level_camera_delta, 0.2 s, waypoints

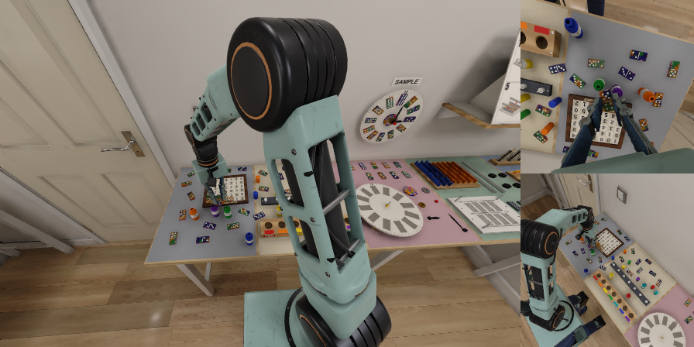R -162 538 411, 0 100 -1, -85 0 -53, 23. Base. Head -3 45. Camera 1500, 0 71 71, 100 0 0

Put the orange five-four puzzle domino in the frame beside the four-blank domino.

R488500530501453500497 B500500500
